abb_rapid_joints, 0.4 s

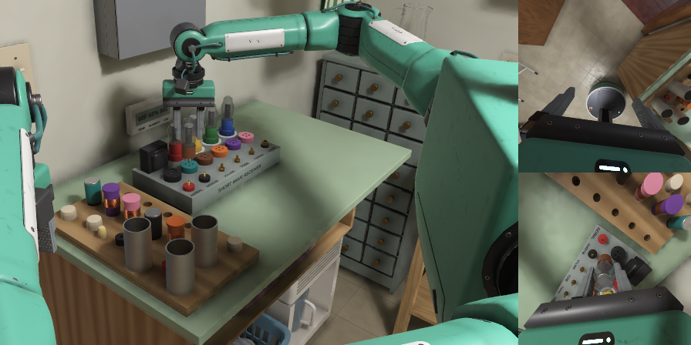R joints 98 67 -102 92 -86 85 -83, 588 -479 1073, 0 1 -100, 96 29 0, 36. L joints 92 31 -80 91 -88 101 -120, 622 135 1165, 0 0 -100, 0 -100 0, 110. Torso joints 730. Base. Camera 310 555 1572, 9 -87 -49, -99 -14 6
T_ROB_R: MoveAbsJ [98.3,67.4,-102.4,91.8,-86.5,85.1,-82.9], vmax, fine, tool0;
T_ROB_R: g_MoveTo 35.8;
T_ROB_L: MoveAbsJ [91.6,31.3,-80.1,91.2,-88.4,100.7,-119.8], vmax, fine, tool0;
T_ROB_L: g_MoveTo 110.0;
Set_torso [729.7];
Set_base [0.0,0.0,0.0];

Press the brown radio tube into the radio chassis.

T_ROB_R: MoveAbsJ [99.0,72.3,-103.4,85.5,-86.6,85.3,-94.0], vmax, fine, tool0;
T_ROB_R: g_MoveTo 0.0;
T_ROB_L: MoveAbsJ [91.6,31.3,-80.2,91.2,-88.4,100.6,-119.9], vmax, fine, tool0;
Set_torso [730.6];
